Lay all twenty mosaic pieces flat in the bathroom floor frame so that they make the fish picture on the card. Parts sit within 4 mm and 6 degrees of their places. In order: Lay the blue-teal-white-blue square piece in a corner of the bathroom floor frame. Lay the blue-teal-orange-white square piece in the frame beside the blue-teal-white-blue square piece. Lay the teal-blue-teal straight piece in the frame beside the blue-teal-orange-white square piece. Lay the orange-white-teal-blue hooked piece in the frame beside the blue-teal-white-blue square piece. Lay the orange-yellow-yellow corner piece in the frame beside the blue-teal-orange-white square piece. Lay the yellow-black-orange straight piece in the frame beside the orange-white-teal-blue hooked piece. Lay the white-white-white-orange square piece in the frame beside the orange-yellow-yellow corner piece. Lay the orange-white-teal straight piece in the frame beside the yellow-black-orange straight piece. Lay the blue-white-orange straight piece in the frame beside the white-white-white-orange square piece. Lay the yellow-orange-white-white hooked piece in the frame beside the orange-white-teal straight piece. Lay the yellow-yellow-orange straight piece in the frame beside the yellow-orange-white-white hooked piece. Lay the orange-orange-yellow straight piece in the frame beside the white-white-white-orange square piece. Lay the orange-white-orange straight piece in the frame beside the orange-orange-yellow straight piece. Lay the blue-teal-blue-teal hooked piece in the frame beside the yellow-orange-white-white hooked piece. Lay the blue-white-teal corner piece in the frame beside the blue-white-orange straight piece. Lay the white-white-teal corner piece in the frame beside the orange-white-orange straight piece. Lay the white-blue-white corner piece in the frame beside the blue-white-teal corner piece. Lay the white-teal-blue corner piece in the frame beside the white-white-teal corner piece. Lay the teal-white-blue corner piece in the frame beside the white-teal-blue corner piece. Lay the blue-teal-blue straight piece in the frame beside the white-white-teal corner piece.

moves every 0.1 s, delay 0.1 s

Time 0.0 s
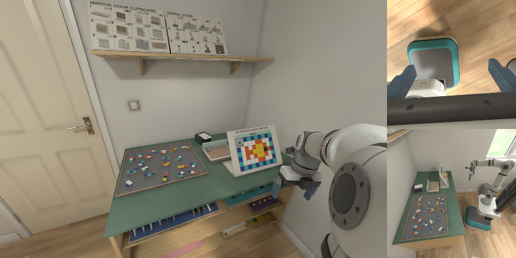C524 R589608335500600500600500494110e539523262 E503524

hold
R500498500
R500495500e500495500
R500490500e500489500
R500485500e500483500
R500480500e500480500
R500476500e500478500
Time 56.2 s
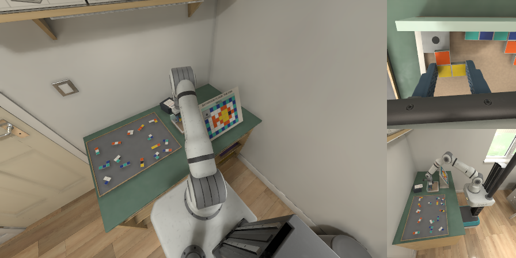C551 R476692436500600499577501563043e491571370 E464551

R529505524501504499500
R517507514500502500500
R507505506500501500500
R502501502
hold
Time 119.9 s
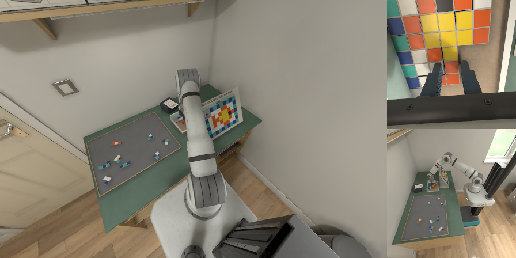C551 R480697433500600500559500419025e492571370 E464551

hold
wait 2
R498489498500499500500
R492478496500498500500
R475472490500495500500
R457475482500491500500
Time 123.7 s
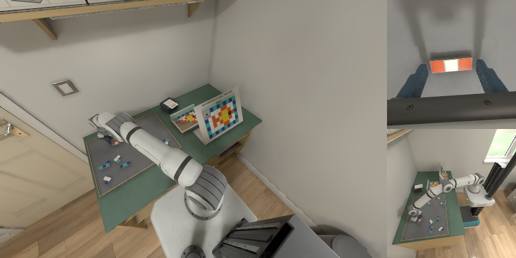C551 R354700380500600500599500517073e424602335 E464551

hold
hold
hold
R500499500500500500489
hold
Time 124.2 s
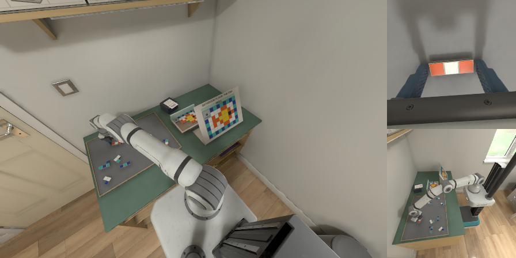C551 R354701380500600500599500517073e424603335 E464551

hold
hold
hold
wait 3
R503489500
R509479503500499500500
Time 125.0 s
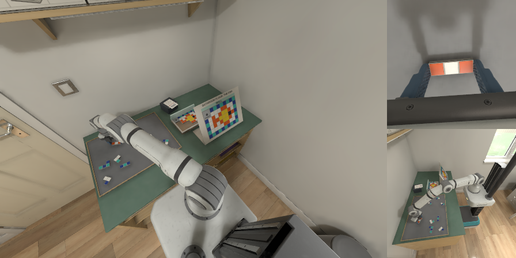C551 R354700380500600500599500517065e424601335 E464551

R526474510500498500500
R544479516500496500500
R558486521500495500500
R563493523500494500500
R565498523499494499500
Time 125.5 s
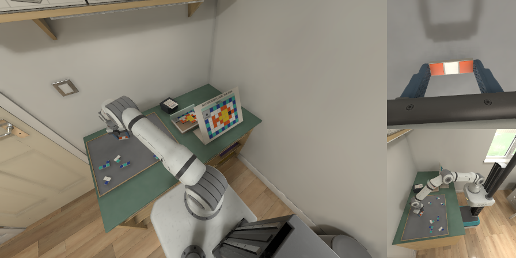C551 R376691389499600500597500524065e435579341 E464551

R564499524499494499500
R565499523500493500500
R565499523500493500500
R565499523500493499500
R564500524500492499500
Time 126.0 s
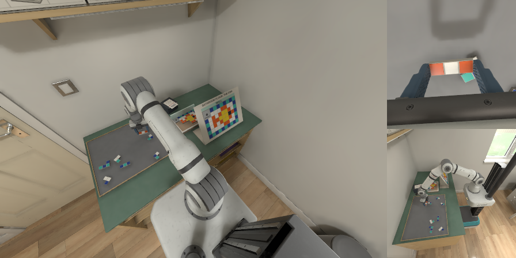C551 R409691400500600500594501535065e451567350 E464551

R564500524500492499500
R564499524500492500500
R564499523500493500500
R564499524500493500500
R564500523500493499500
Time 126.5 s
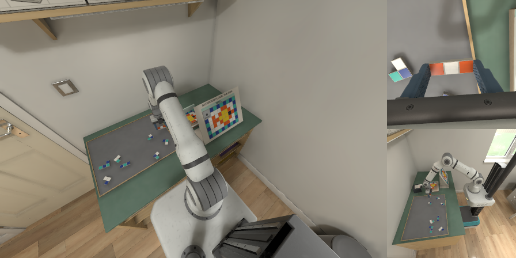C551 R442691413499600500588501548065e469563358 E464551

R565500523500493499500
R564500523500494500500
R562500523500495500500
R556501521501495499500
R547502517501496499500
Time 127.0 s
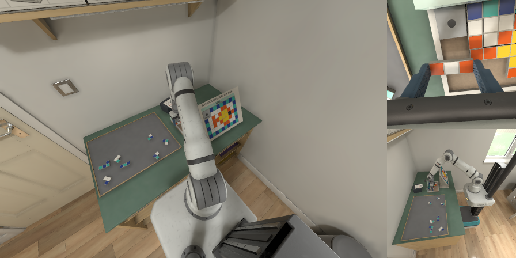C551 R473692424500600500582500557065e488563365 E464551

R532505511
R519507507500499500500
R507505503
R502502501
hold
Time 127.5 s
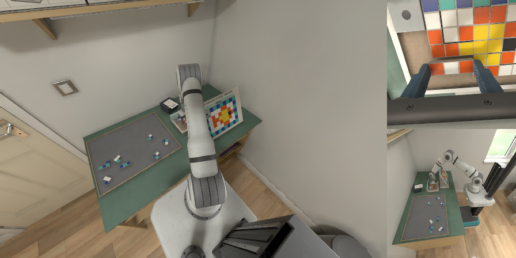C551 R483694428500600500581500559065e493565367 E464551

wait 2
R501501500
R501502500
R501503500
R501503500
R501504499
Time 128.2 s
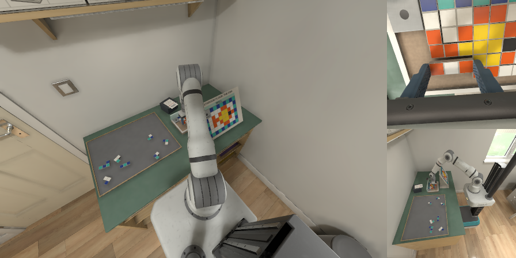C551 R483695428500600500581500559065e493566368 E464551

R500504500
R500503501
R500502502
R500502501
hold
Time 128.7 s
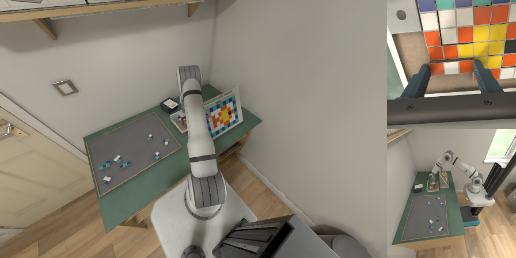C551 R483697428500600500581500559065e493567369 E464551

hold
hold
R500500500500500500504
hold
hold
hold
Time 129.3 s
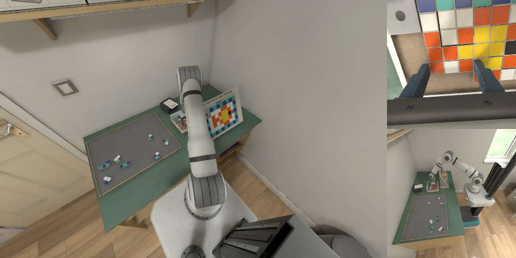C551 R483697428500600500581500559069e493568369 E464551

hold
hold
R498487498
R492476494500500500504
R475471483499501499500
R458477470498502499500
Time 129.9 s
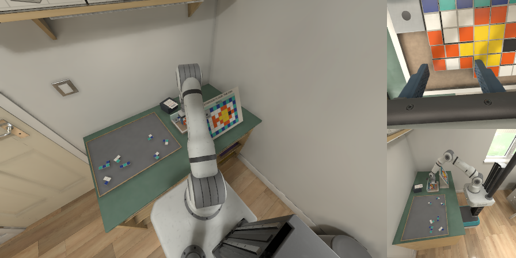C551 R481691426500600500581500559073e491562365 E464551

R445485461498502498500
R442493458498502498500
R441498457497502498500
R440500457497502499500
R439500457497503499500
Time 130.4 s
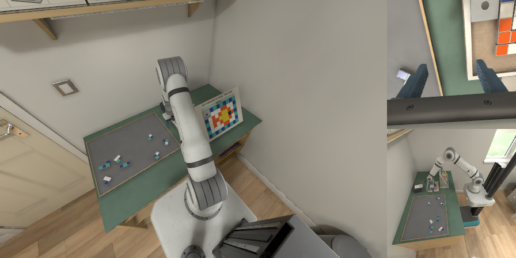C551 R453686407503600496583499556073e473555354 E464551

R440500456496503499500
R440500457496503498500
R440500458497503498500
R440500457497503499500
R440499457496503499500
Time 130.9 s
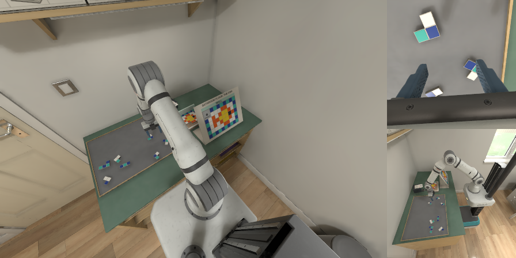C551 R422686385506599491586499551073e454556343 E464551

R440499458496503499500
R439500458496503499500
R440501457497503499500
R440500457497503499500
R440500457497503499500
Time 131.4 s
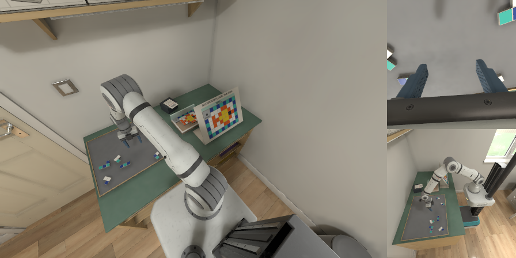C551 R391686363508598485588500547073e437563331 E464551

R439500458497503499500
R440501458497502499500
R441503458497502499500
R448509463
R457516470498502500500
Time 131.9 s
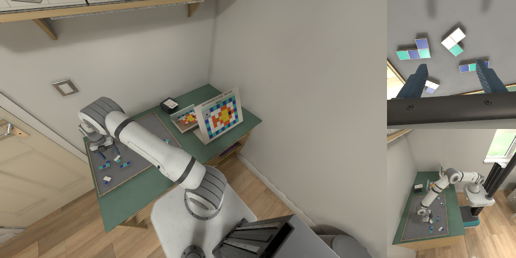C551 R361686341511597480590499543073e422578320 E464551

R473520481
R487520492
R497513498
R500505500
hold
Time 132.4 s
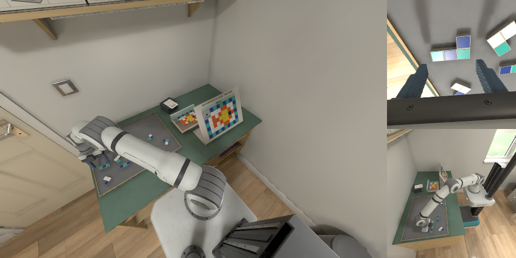C551 R351695334510597478591500542073e418588317 E464551

hold
hold
R500505500
R500511500500501500500
R500514500
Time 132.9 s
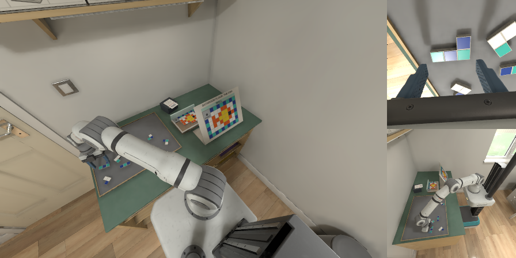C551 R351696335510597478591500541073e417589318 E464551

R500513500
R499509500
R500506500
R500503500
hold
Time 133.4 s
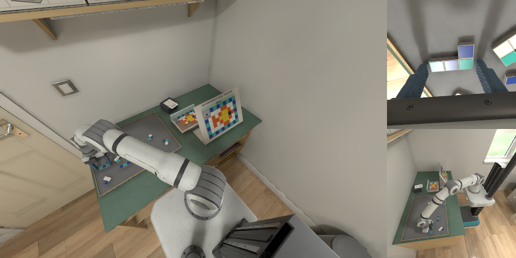C551 R351701335510597478591500541073e417593318 E464551

hold
R500499500500500500489
hold
hold
hold
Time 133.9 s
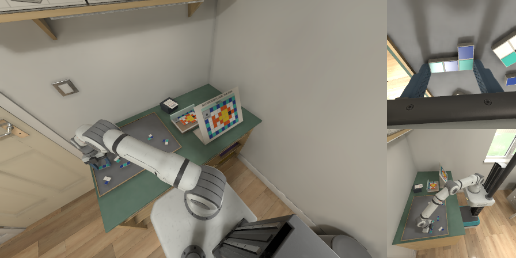C551 R351701335510597478591500541065e417593318 E464551

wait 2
R503489501
R509478505
R526473517500499500500
R544479528
R556487535499498500500
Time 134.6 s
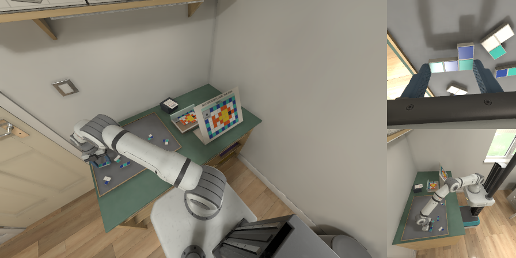C551 R358693339510597478591500541065e422580322 E464551

R560494537
R562498538500498500500
R562499538500498499500
R562499538500497499500
R561500538500497499500
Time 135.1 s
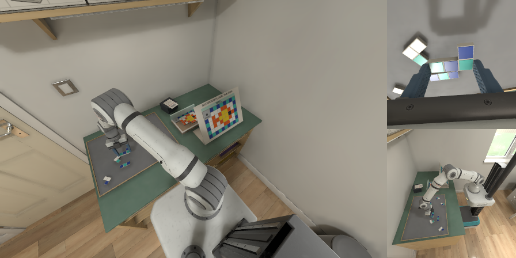C551 R388691358510597478590501544065e436567334 E464551

R561500538501497500500
R561499538
R561499538500498499500
R561500538500497499500
R562500538500497499500
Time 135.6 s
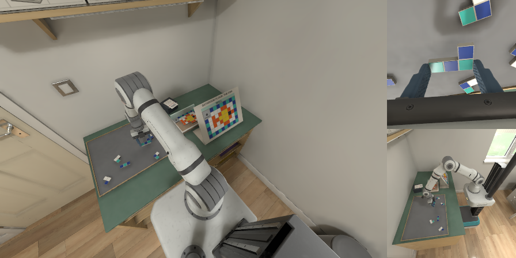C551 R419691377511597478588500548065e453562347 E464551

R562499538500497500500
R561499538500497500500
R561500539500497500500
R561500539501497499500
R561500538501497499500
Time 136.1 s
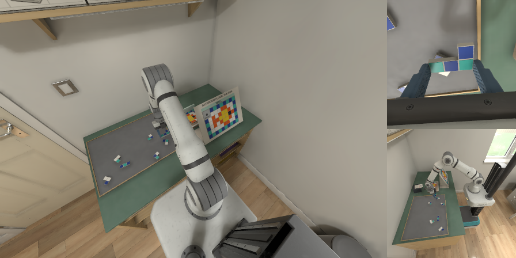C551 R451691397512597479585501553065e472561359 E464551

R561500538
R561500538500498499500
R561500538500498500500
R561500538500497500500
R561500539
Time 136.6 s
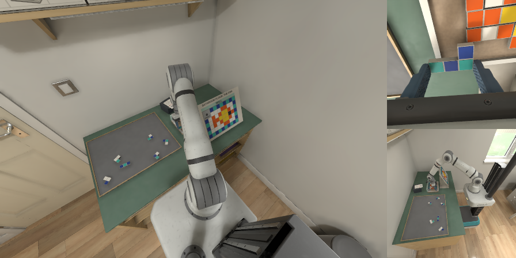C551 R482691416513597479583501556065e491566368 E464551

R560501537501498499500
R554501534501498499500
R546502528
R531505520
R519507512
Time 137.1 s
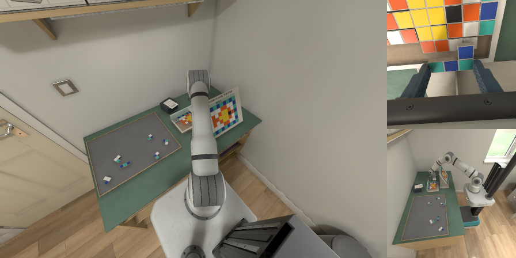C551 R510692432514597480581500558065e505576373 E464551

R508505506
hold
hold
hold
hold
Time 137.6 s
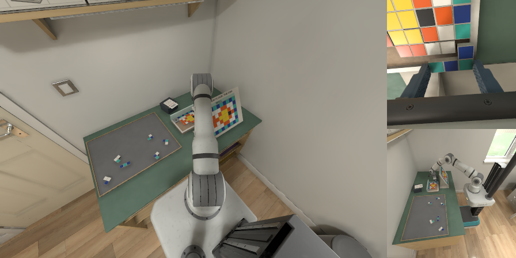C551 R513693435514597480581500559065e506578374 E464551

hold
R500501499
R500502499
R500503499
R500503500
R500503500
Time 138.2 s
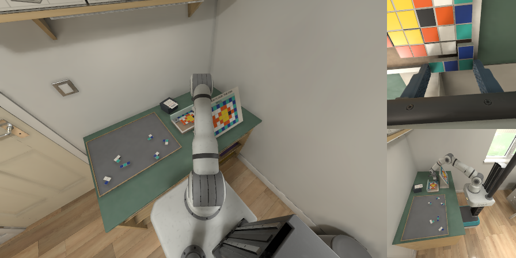C551 R513694434514597480581500559065e506578374 E464551

R500502500
R499501500
R498500500
R498501500
R499502500
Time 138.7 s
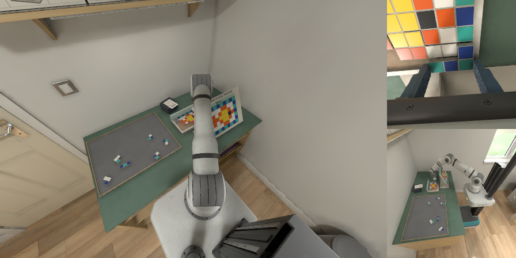C551 R512695435514597481581500559065e506579375 E464551

R500503500
R501503500
R501503499
R501503499
hold
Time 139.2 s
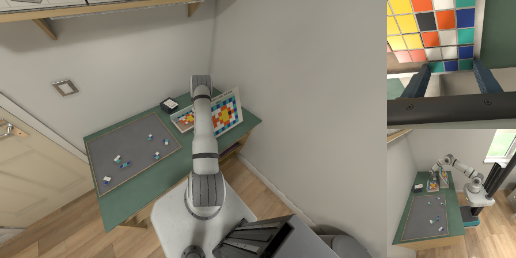C551 R512697434514597481581500559065e506580375 E464551

hold
hold
R500499500500500500504
hold
hold
R500500500
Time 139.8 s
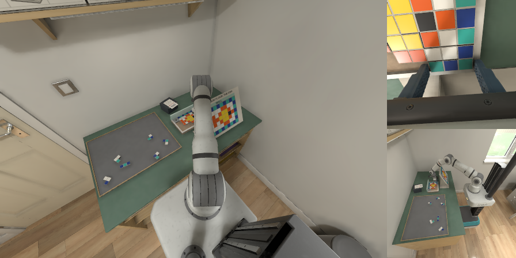C551 R512697435514597481581500559069e506580375 E464551

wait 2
R498489499
R493478497500499500482
R476472491500498501500
R458475484501497501500
R443484479501496501500
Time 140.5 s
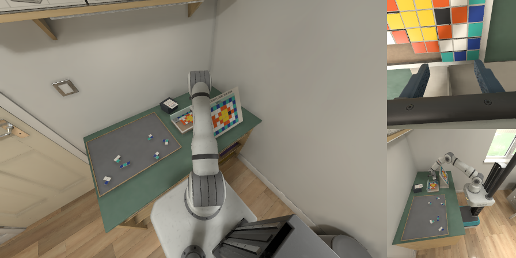C551 R503688431514597481580500561058e501571371 E464551

R438492477501495501500
R436497476501494501500
R436499475501494501500
R438499471501494501500
R441500467501494502500
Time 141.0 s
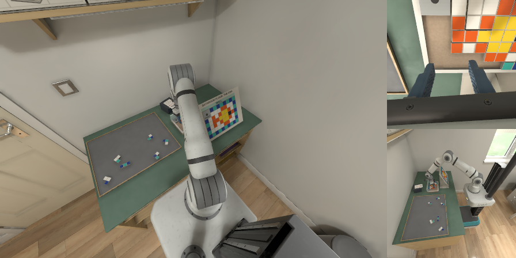C551 R471686418515598485573499568051e482564364 E464551

R446499460501494502500
R451500452501493502500
R459499446501493502500
R466499441501494502500
R472499438501494502500
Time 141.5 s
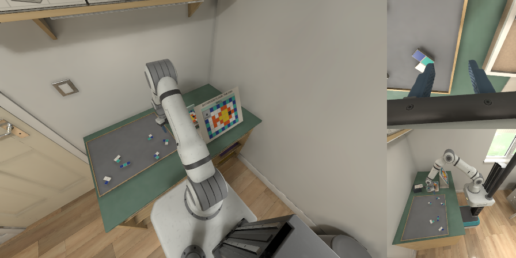C551 R448686394513599489565499576051e468554351 E464551

R474500436500494502500
R476502437500494502500
R477504439500495501500
R480510447500496501500
R483516457500497501500
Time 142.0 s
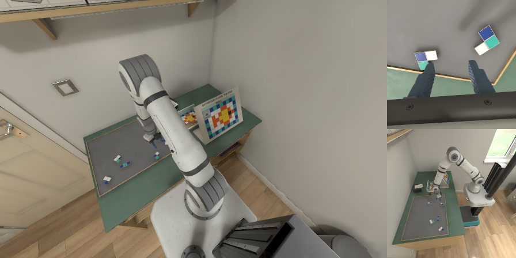C551 R435688363512599492557500582051e457547337 E464551

R490520474
R496519488500499500500
R499512498
R500504500
hold
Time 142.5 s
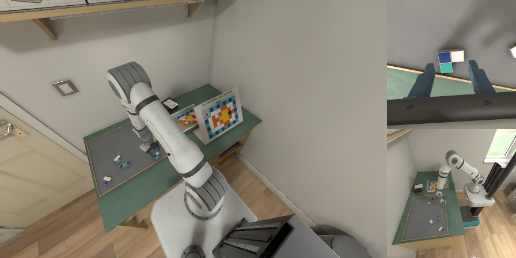C551 R433695356512599492556500583051e451551336 E464551

hold
R500506500
R500511500
R501514500
R501512500
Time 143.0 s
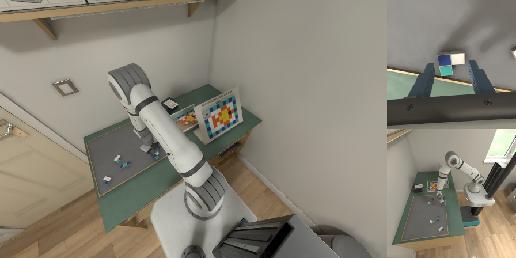C551 R433698356512599492556500583051e450554337 E464551

R500509500
R500506499
hold
hold
hold
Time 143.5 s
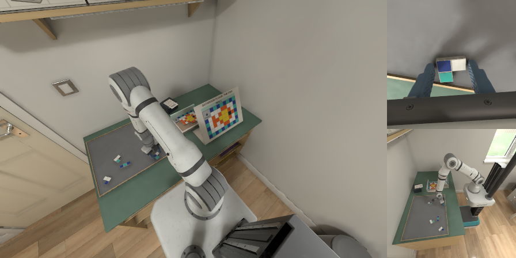C551 R433701356512599492556500583051e448556338 E464551

R500500500500500501489
hold
hold
hold
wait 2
R501489503
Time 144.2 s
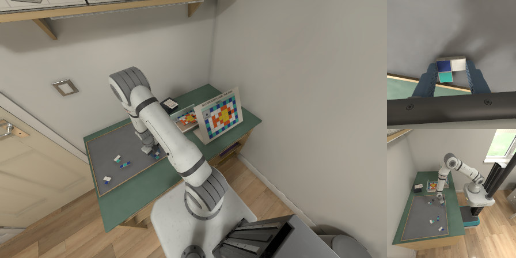C551 R433701356511599492556500583043e449556339 E464551

R504479508
R511475524500503500500
R519479540500505499500
R525487554500507499500
R528494559500509500500
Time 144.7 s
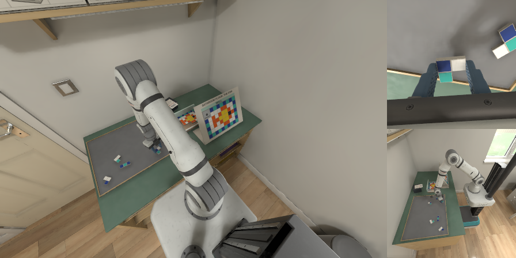C551 R438692368511599492559500581043e459551343 E464551

R529498560500510500500
R528500561500510500500
R528500561501509499500
R528501561501509499500
R528500560501509500500
